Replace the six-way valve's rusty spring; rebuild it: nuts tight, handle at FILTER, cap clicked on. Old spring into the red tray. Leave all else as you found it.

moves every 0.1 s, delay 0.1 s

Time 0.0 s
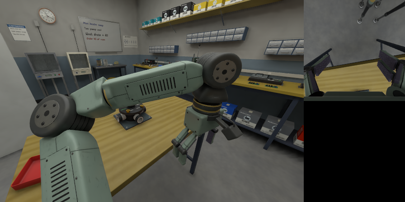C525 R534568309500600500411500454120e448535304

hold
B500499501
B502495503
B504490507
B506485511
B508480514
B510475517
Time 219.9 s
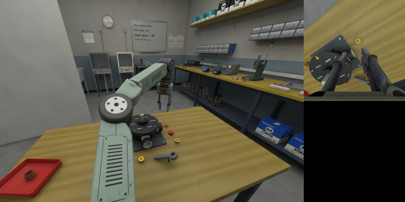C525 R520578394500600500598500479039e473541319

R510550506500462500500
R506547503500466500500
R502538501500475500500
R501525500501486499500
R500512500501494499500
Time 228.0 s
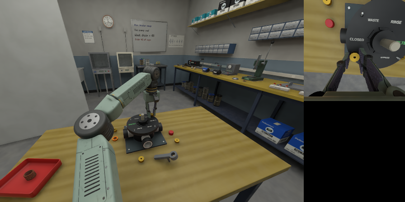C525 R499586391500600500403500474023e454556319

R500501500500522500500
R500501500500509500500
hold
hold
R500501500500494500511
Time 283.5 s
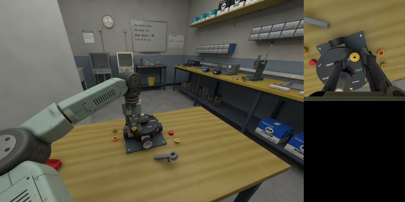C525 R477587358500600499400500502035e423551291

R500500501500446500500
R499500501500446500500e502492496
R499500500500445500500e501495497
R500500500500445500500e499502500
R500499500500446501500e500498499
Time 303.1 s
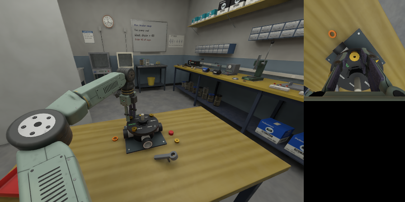C525 R468586382500600500542500591035e435544300

R500499499500442500500
R500500500500451500500
R500500500500463500484e502495499
R500500500500484500500
R500500500500505500500
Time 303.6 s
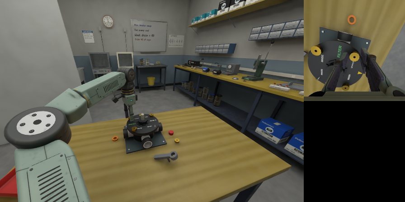C525 R468586382500600500445500583035e436542299

R500500500500529500500
R500500500500548500500
R500500500500557500500
R500500500500559500494
R500500500500559500500
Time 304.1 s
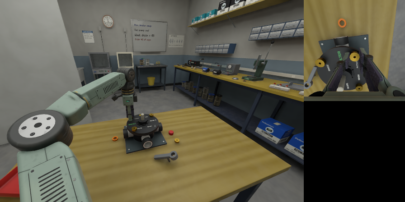C525 R468586382500600500485500599024e435545300

R500500500500559500500
R500500500500559500500
R500500500500559500500
R500500500499558500500
R500500500499559500500
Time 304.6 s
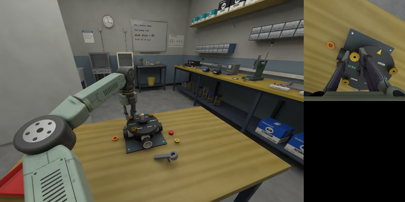C525 R468586382500600500577500563024e433550302

R500500500500558500500
R500500500500558500500
R500500500500559500500e500504502
R500500500500559500500e500499500
R500500500500560500500
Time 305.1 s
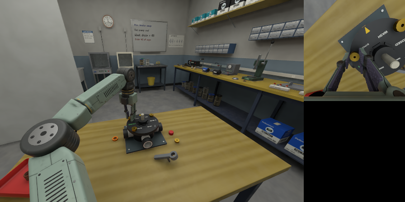C525 R468586382500600500590500456024e433554304

R500500500500559500500
R500500500500558500500e501499501
R500500500500558500500e501495499
R500500500500558500500
R500500500500558500500
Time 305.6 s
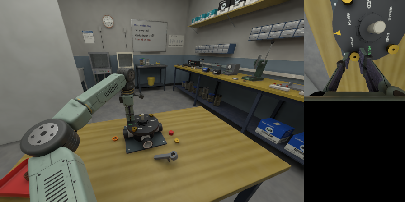C525 R468586382500600500507500400024e433554304

R500500500500558500500e500499499
R500500500500559500500e500495497
R500500500500560500500
R500500500500558500500
R500500500500550500500
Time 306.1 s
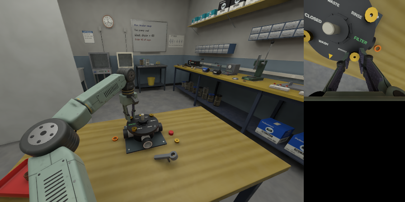C525 R468586382500600500424500435024e433554304

R499500500500539500500
R499500500500523500500
hold
hold
hold
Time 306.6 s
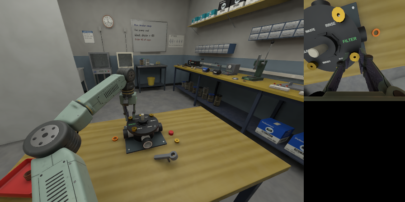C525 R468586382500600500400500497024e433556305

R500500500500494500511
R500500500500486500500
R500500500500468500500
R500500500500452500500
R500500501500444500500
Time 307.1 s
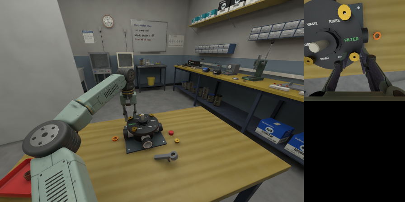C525 R468586382500600500403500475035e433555304

R500500501500443500500
R500500500500442500500
R500500500500442500500
R500500500500441500500
R500500500500441500500
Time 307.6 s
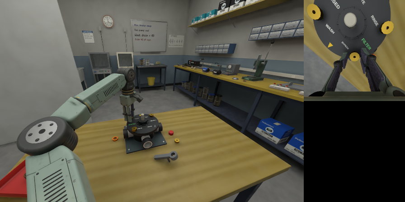C525 R468586382500600500461500408035e434551303

R500500500500441500500
R499500500500441500500
R499499500500442500500
R500499499500441500500
R500500499500441500500
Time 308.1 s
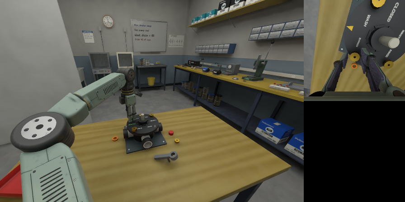C525 R468586382500600500567500426035e435546301

R500500500500442500500e501498499
R500500500500442500500
R500500500500441500500e500501501
R500499500500442500500e499501501
R500501500500442500500
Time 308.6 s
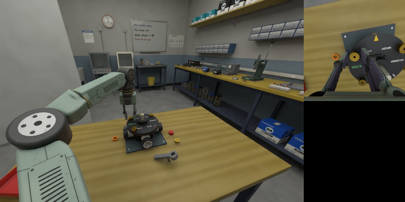C525 R468586382500600500599500511035e435544300

R500501500500441500500e499501500
R500500499500442500500
R500500500500442500500e501499500
R500499500500442500500e500502501
R500500500500440500500
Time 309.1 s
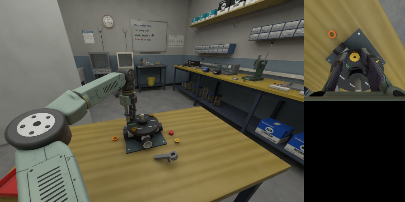C525 R468586382500600500533500595035e435543299

R500501500500442500500
R501499500500450500500
R501499500500463500484
R500500500500484500500
R500500500500506500500
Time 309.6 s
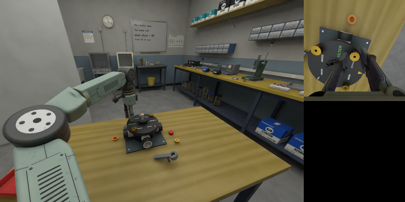C525 R468586382500600500445500583034e436540299

R499500500500530500500
R500500500500548500500
R500500500500557500500
R500500500500558500494
R500500500500559500500
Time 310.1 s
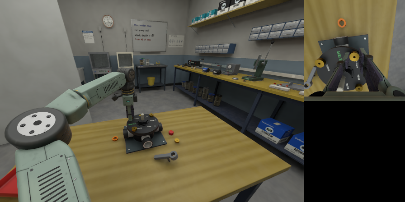C525 R468586382500600500495500600024e435543300

R500500500500559500500
R500500500500560500500
R500500500500558500500e497513506
R500500500500558500500
R500500500500558500500
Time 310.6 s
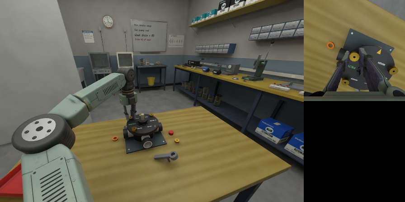C525 R468586382500600500584500554024e434550302

R500500500500559500500
R500500500500559500500
R499500500500559500500
R500500500500559500500
R500500500500558500500e501498499
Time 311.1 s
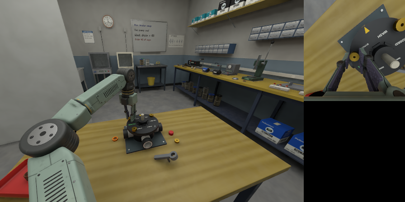C525 R468586382500600500589500455024e433554304

R500500500500559500500
R500500500500560500500
R500500500500560500500e500503502
R500500500500559500500e500495498
R500500500500559500500
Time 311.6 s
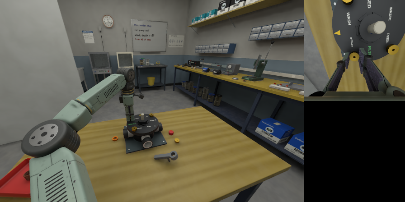C525 R468586382500600500518500402024e433555304

R500500500500559500500
R500500500500558500500e500503501
R500500500500559500500e501495498
R500500500500557500500
R500500500500550500500
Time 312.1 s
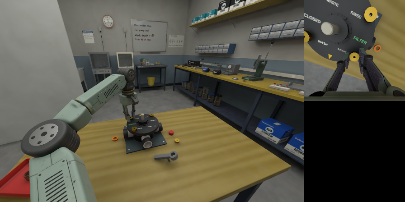C525 R468586382500600500418500443024e433554304

R500500500500539500500
R500500500500522500500
R500500500500508500500
hold
hold
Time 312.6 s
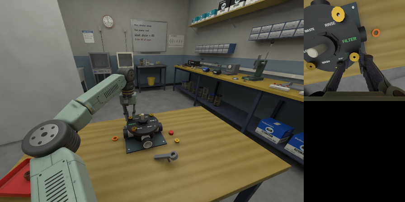C525 R468586382500600500400500496024e433555304

R500500500500494500511
R500500500500486500500
R500500500500469500500
R500500501500453500500
R500500501500443500500
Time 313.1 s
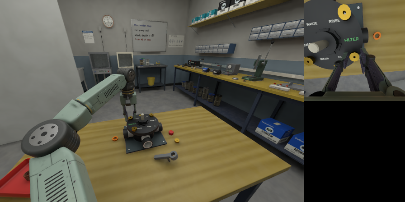C525 R468586382500600500403500475035e433554304

R500500500500440500500
R500500500500442500500
R500500500500441500500
R500500500500442500500
R500500500500440500500
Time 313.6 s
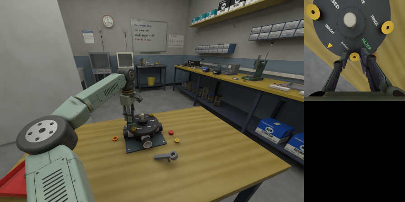C525 R468586382500600500470500405035e434550303

R500500500500441500500
R499499500500441500500
R499500500500442500500e503486494
R500500499500442500500e501492496
R500500499500442500500e500498499
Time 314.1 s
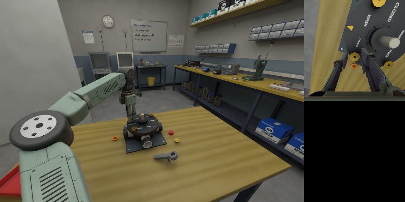C525 R468586382500600500568500427035e435545300

R500500500500441500500
R499500500500441500500e499501500
R500499500500442501500
R500501500500442500500e500499500
R501499500500440500500e499502501
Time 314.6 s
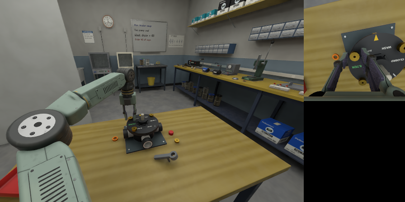C525 R468586382500600500598500520035e435544300

R500500499500442500500
R500500500500441500500e500501500
R500500500500441500500e500501500
R500500500500442500500
R500500500500441500500e500500501
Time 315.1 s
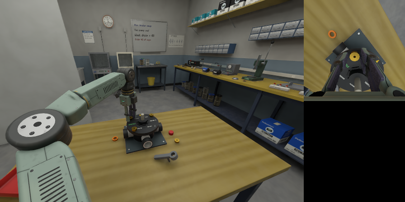C525 R468586382500600500532500595035e435544300

R500500500500443500500
R500501500500450500500e501499500
R500499500500461500483
R501500500500484500500
R500500500500505500500
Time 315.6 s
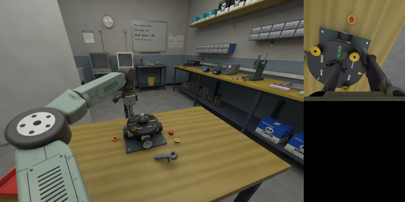C525 R468586382500600500445500584035e435543299

R500500500500530500500
R499500500500548500500
R499500500500557500500
R499500500500558500500
R499500500500558500500
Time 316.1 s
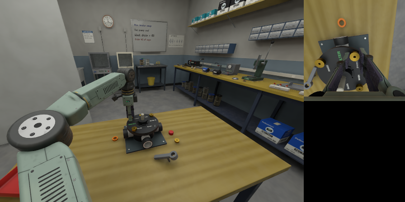C525 R468586382500600500496500600024e434546300

R500500500500558500500
R500500501500559500500
R500500501500559500500
R500500501500559500500
R500500501500558500500
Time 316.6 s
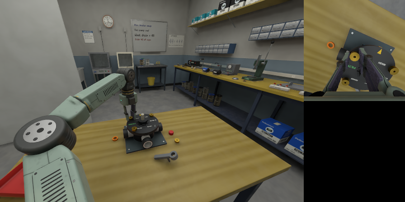C525 R468586382500600500578500563024e433551302

R500500501500559500500
R500500501500559500500
R500500501500558500500e500503502
R500500500500560500500e500498500
R500500500500559500500
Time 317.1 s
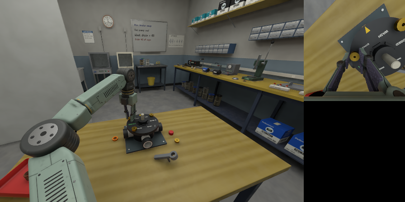C525 R468586382500600500590500456024e433554304

R500500500500560500500
R501500500500558500500e501500501
R501500500500558500500e501495498
R500500500500558500500
R500500500500559500500
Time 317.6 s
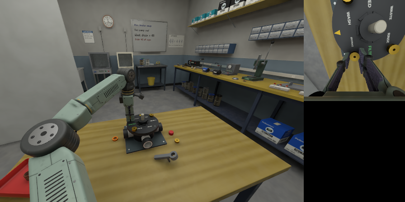C525 R468586382500600500517500401024e433554304

R500500500500559500500e500500500
R500500500500559500500e500496498
R500500499500558500500
R500500499500557500500
R500500499500549500500
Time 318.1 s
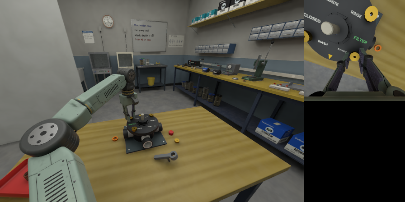C525 R468586382500600500417500444024e433554304

R500500500500539500500
R500500500500522500500
R500500500500509500500
hold
hold
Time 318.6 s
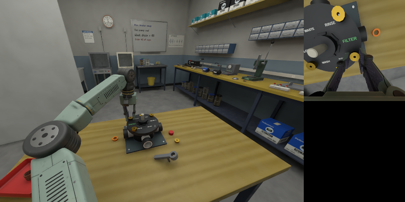C525 R468586382500600500400500497024e433556305

R500500500500494500511
R500500500500486500500
R500500500500470500500
R500499500500455500500
R500499500500446500500
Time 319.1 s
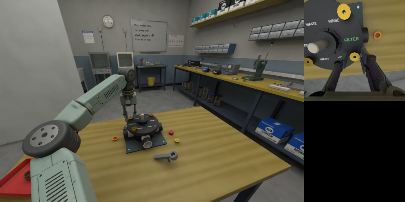C525 R468587382500600500403500477035e433556304

R499500500500446500500
R499501500500445500500
R500500500500445500500
R500500500500445500500
R500500500500445500500
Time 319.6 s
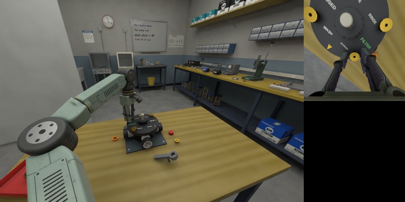C525 R468586382500600500463500407035e433552303

R500500500500446500500
R500499500500445500500
R500499500500446500500
R500500500501444500500
R499501500500445500500
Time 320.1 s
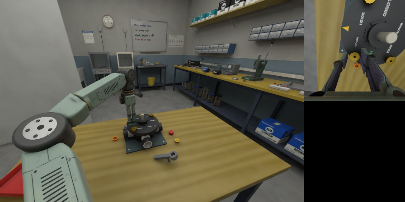C525 R468586382500600500556500417035e435547301

R500500500500445500500
R500500500500446500500e501497499
R500499499500446500500
R499500499500445500500e498502500
R500500500500445500500e498503501
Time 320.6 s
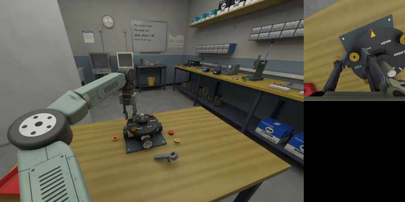C525 R468586382500600500600500500035e435544300

R500501500500445500500
R500500500500445500500e500501500
R500499500500445501500
R500500500500446500500e501498499
R501499500500446500500e499502501
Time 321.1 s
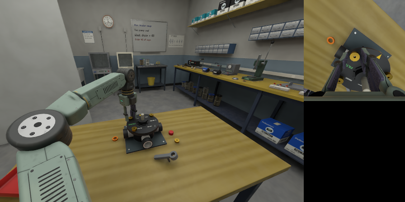C525 R468586382500600500556500583035e435544300

R500500500500446500500
R500501500500453500500
R500500500500463500479
R500500500500483500500
R500500500500505500500
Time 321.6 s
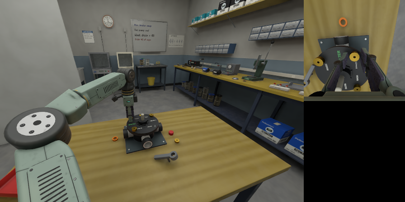C525 R468586382500600500474500597034e435543299

R500500500500530500500e497509503
R500500500500548500500
R500500500500557500500
R500500500500559500500
R500500500500559500500
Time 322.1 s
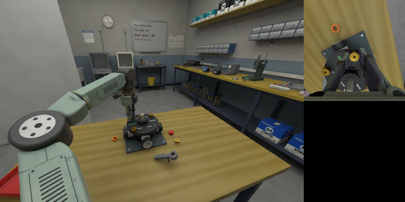C525 R468586382500600500527500596024e435546300

R500500500500558500500
R500500500500559500500
R500500500500559500500
R500500500500559500500
R500500500500559500500
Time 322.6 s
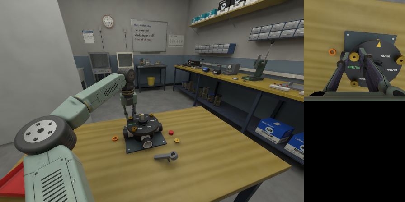C525 R468586382500600500593500536024e433551302

R500500500500558500500
R499500500500558500500
R500500500500558500500e500503502
R500500500500557500500e501498501
R500500500500559500500
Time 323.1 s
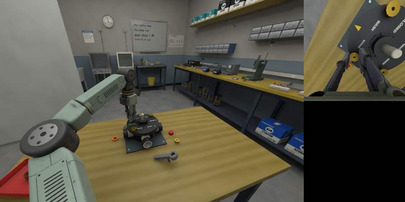C525 R468586382500600500572500431024e433555304

R500500500500559500500
R500500500500559500500e500500500
R500500500500559500500e501495499
R500500500500559500500
R500500501500556500500
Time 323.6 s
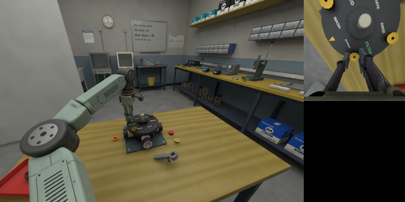C525 R468587382500600500476500403024e433554304

R500500501500549500500
R500500500500540500500e501493498
R500500500500531500500
R500500500500522500500
R500500500500513500500
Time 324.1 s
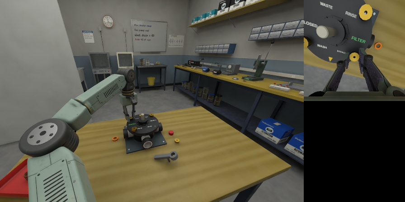C525 R468587382500600500417500444024e433554304

R500500500500506500500
hold
hold
R500500500500502500515
hold
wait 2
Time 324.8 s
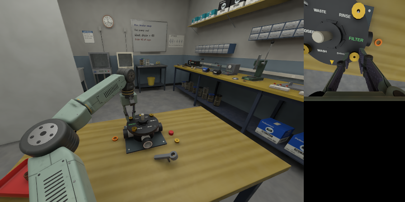C525 R468587382500600500410500457024e433554304

hold
hold
hold
hold
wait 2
R500490500
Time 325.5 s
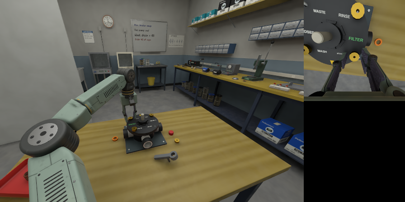C525 R468587382500600500409500458039e433554304

R501479500500498500500
R507466498500490500500
R515459496500480500500
R528461491500470500500
R540468488500464500500
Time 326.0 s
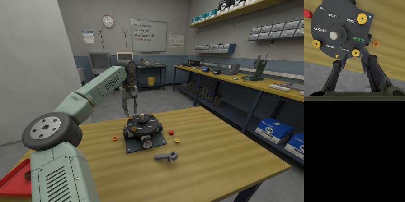C525 R471575381500600500416500446039e438548304

R547479485500462501500
R549487485500462500500
R550493484500462500500e517481499
R552497484500461500500e518488503
R553501484500461500500e518495508
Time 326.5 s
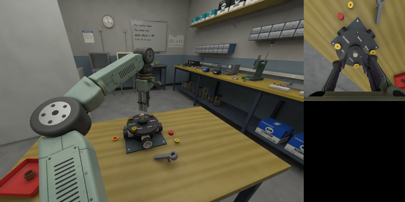C525 R494564374500600500466500406039e447537305

R552506484500461499500e516503512
R548512485500462499500e514505512
R547519485500462499500e514509515
R544529487500461499500e512512515
R538537489500461499500e508513513
